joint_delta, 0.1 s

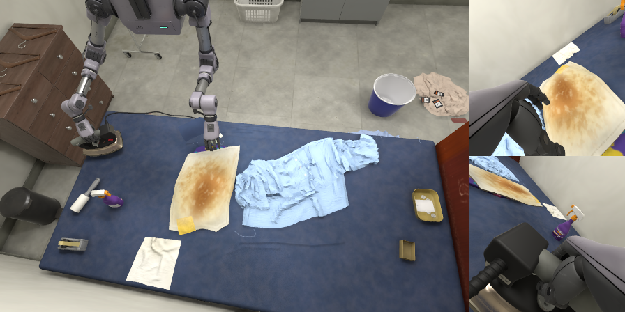R joints -2 34 84 60 -55 -44, 436 -434 152, -1 1 -100, 85 53 0, 4, tips 17 31 122, 21 55 124, 5 46 120, -11 49 121, -31 60 109. L joints -5 -1 110 -3 -68 3, 448 273 231, 0 0 -100, -100 -6 0, 75, tips 15 -2 124, 25 -92 125, 5 -92 125, -15 -91 122, -37 -91 108. Torso joints 679. Base. Camera 1065 575 1418, -41 -13 -90, -12 99 -8

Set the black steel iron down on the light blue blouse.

R487539568501478559496t502530487i498480492m500500500r500496498l500497499 L503497494497504499501t500500500i501500500m500499500r500500500l500500500 T501 B500500500
